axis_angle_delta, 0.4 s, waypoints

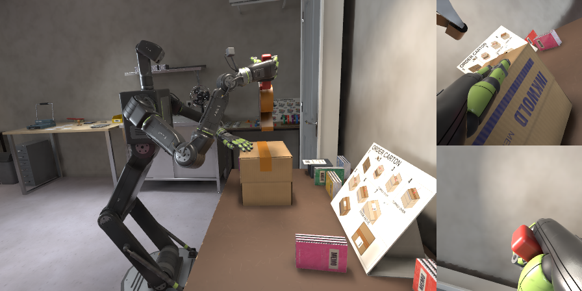R 597 -230 610, 47 78 41, 87 -48 -10, 61, tips 15 -36 106, 20 40 65, 5 39 65, -9 35 62, -21 42 66. L 434 -83 175, 27 -31 -91, -60 69 -41, 22, tips 55 -104 75, 27 -136 104, 6 -146 110, -17 -140 102, -40 -124 83. Base. Camera 425 -1283 528, -6 97 -23, 100 4 -7

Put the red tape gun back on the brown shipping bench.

right position: 0.1 8.9 3.8; rotation: -1.00 -0.02 0.03 13.6; gripper: 6.3; thumb: 0.0 0.0 0.0; index: 0.0 0.2 -0.5; middle: 0.0 0.2 -0.6; ring: 0.0 0.2 -0.7; little: 0.2 0.1 -0.1
left position: 0.5 6.8 4.7; rotation: 0.69 0.71 0.11 1.5; gripper: 2.6; thumb: 0.0 0.0 0.0; index: 0.0 -0.5 -0.5; middle: -0.1 -0.5 -0.5; ring: 0.0 -0.4 -0.4; little: 0.0 0.0 0.0
base: 0.0 0.0 0.0
